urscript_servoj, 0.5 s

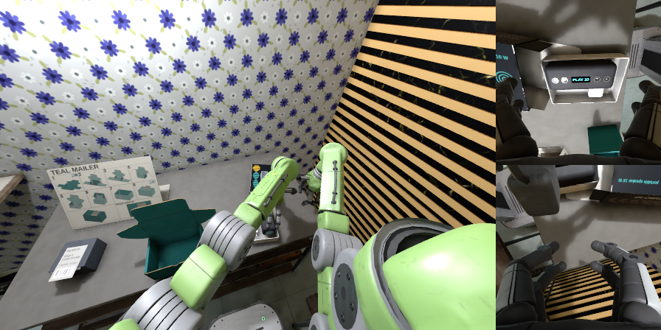R joints 32 -19 97 29 60 -138 39, 452 -393 959, 5 12 -99, 96 -27 2, 47, tips 19 -36 146, 18 27 146, -18 27 146, -18 -28 146. L joints -50 44 36 10 33 -117 77, 470 -227 914, 3 14 -99, -98 21 0, 126, tips 19 93 134, 18 -93 134, -18 -93 134, -18 93 134. Torso joints 728. Base. Camera 112 -26 1578, 69 -20 -70, -28 -96 0
servoj([0.5587, -0.3307, 1.6928, 0.5069, 1.0508, -2.4078, 0.6745]) # right
rq_move(161) # right
set_thumb([0.019, -0.036, 0.146]) # right
set_index([0.018, 0.027, 0.146]) # right
set_middle([-0.018, 0.027, 0.146]) # right
set_ring([-0.018, -0.028, 0.146]) # right
servoj([-0.8747, 0.7702, 0.6277, 0.1773, 0.5744, -2.0396, 1.3378]) # left
rq_move(0) # left
set_thumb([0.019, 0.093, 0.134]) # left
set_index([0.018, -0.093, 0.134]) # left
set_middle([-0.018, -0.093, 0.134]) # left
set_ring([-0.018, 0.093, 0.134]) # left
set_torso([0.728])
set_base([0.000, 0.000, 0.0000])

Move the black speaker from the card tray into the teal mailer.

servoj([0.5833, -0.3763, 1.6878, 0.5779, 1.1046, -2.4650, 0.7742]) # right
rq_move(149) # right
set_thumb([0.019, -0.034, 0.147]) # right
set_index([0.018, 0.033, 0.146]) # right
set_middle([-0.018, 0.034, 0.146]) # right
set_ring([-0.018, -0.034, 0.147]) # right
servoj([-0.8741, 0.7571, 0.6176, 0.2027, 0.5744, -2.0385, 1.3443]) # left
set_base([0.000, 0.000, 0.0001])
